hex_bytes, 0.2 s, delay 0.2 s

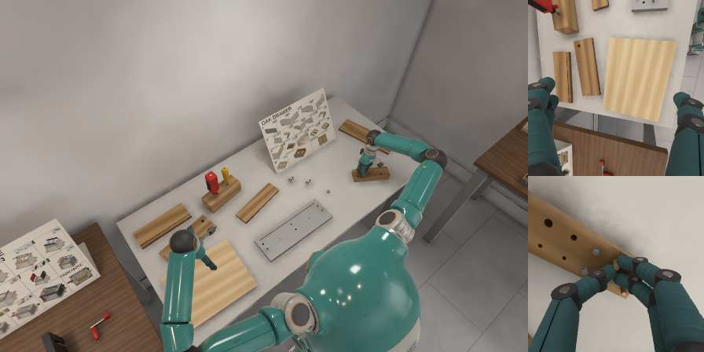R 478 1352 1028, 0 100 -7, -76 -5 -65, 0, tips 0 -8 145, 12 9 147, -12 4 145. L -232 1067 492, 1 93 36, 60 28 -75, 126, tips 0 80 143, 12 -79 144, -12 -79 144. Base. Camera 1403, -1 80 60, 100 2 0

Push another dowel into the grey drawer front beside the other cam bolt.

7FF8966E6800800800FFF800800800800800800800800800800800800800800800000800800800800800800800800800800800800
